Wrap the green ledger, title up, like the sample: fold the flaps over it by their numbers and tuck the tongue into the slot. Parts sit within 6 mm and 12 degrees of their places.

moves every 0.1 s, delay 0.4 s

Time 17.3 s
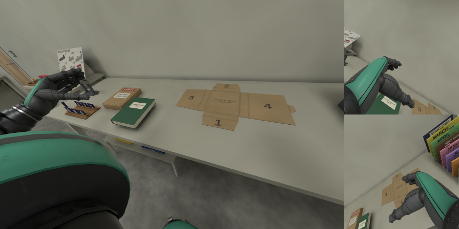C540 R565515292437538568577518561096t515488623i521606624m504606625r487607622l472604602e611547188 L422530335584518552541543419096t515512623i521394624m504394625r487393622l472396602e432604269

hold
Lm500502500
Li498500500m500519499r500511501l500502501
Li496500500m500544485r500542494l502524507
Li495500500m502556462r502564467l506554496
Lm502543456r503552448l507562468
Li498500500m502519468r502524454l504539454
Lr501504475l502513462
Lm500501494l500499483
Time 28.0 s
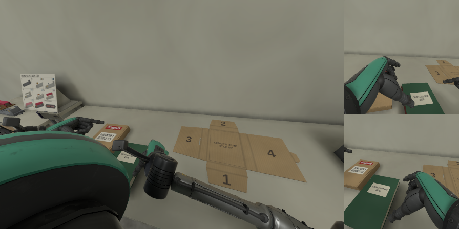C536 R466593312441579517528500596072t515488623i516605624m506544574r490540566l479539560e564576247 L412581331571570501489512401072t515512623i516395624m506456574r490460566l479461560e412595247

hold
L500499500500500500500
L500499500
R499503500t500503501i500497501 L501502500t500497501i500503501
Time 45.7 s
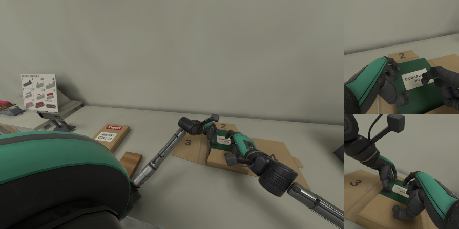C536 R551606331479584549527456586041t516509617i515585618m506543575r490540566l478540560e601573214 L547614350555581482471499404041t515492617i515415618m506456575r490460566l478461560e450606285

L500510499
R501505502 L500506501498501502500i498498500
R501509503 L500499504499503504500
R501510502 L500486511502507506500
R501510501t498498501 L499476519505510507500
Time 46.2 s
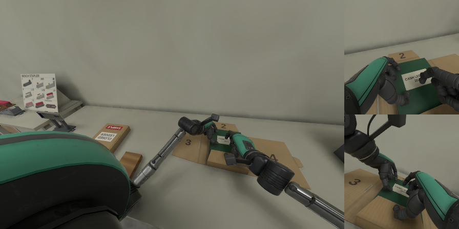C536 R551607331479584550527456586040t515509617i515585618m506543575r490540566l478540560e600573214 L547614350555581482471499404041t515492617i515415619m506456575r490460566l478461560e450606285

R500510501 L500480524507513509500t502500500i501501500
L501492525507514510500
Rt496495502 L503499526507514511500t502499500
Rt496494502 L504501527508514511500
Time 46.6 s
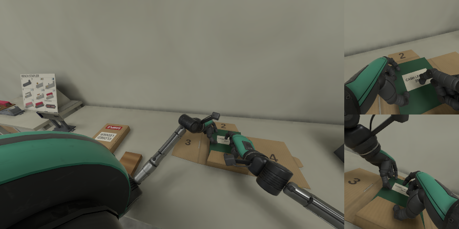C536 R551609331479584550527456586040t516510616i515585618m506543575r490540566l478540560e600574214 L546611352549585481465499406043t513492617i514413619m506456575r490460566l478461560e451603292

L505501527508514512500
Rt496493502 L505501527508514512500
L506501526508514512500
Rt495492501 L506502526508514511500
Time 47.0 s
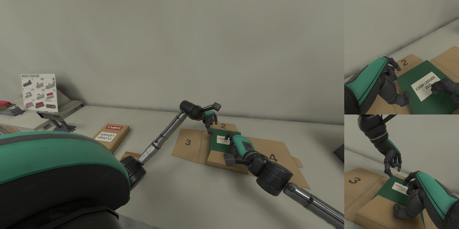C536 R551609331479585549527457586038t516511617i515585618m506543575r490540566l478540560e600574214 L546607362533593481447502415042t515492617i515414619m506456575r490460566l478461560e455595305

L507503527508513511500
Rt495491501 L507503527508513511500
L506503525507511510500
L506505522506509508500
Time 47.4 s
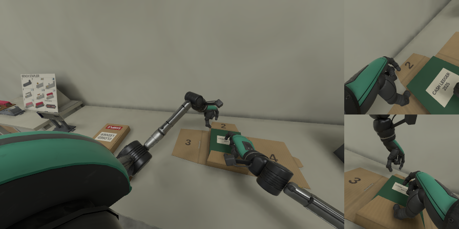C536 R551609331479585549527457586039t516511617i515585618m506543575r490540566l478540560e600573214 L547608373514598487431500428041t515491617i515414619m506456575r490460566l478461560e461587314

L505508517504505504500
L504511512502502502500
Rt495491500 L502518509
L502522507
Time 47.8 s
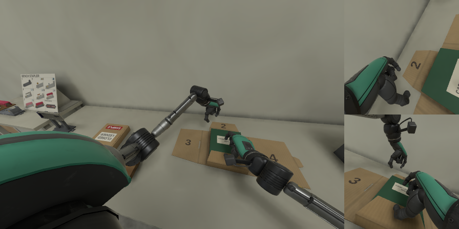C536 R551609331479585549527457586039t516510617i515585618m506543575r490540566l478540560e600573214 L549608383497600496420495441041t515491617i515414619m506456575r490460566l478461560e469579319

L502522505
L501518503
L501515501
Rt495492500 L500513501
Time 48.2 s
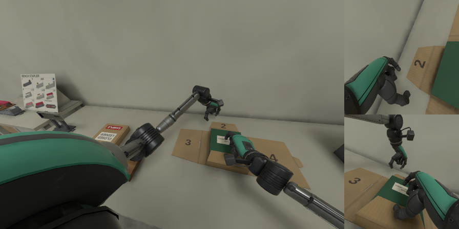C536 R551609331479585549527457586039t515510617i515585618m506543575r490540566l478540560e600573214 L550614388494600498418494443041t515491617i515414619m506456575r490460566l478461560e472577319

L500511501
L500509501
hold
Rt495492500
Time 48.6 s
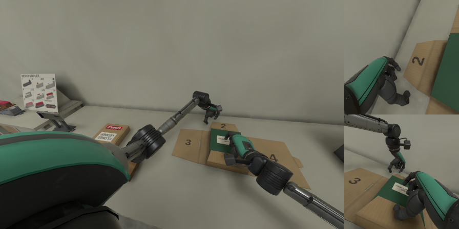C536 R551609331479585549527457586040t515510616i515585618m506543575r490540566l478540560e600574214 L550620388494600499418495443041t515491617i515414619m506456575r490460566l478461560e473579318

Rt495493500 L500506500
hold
Rt495493499 L500506499i501499501
Rt495492499 L499504495
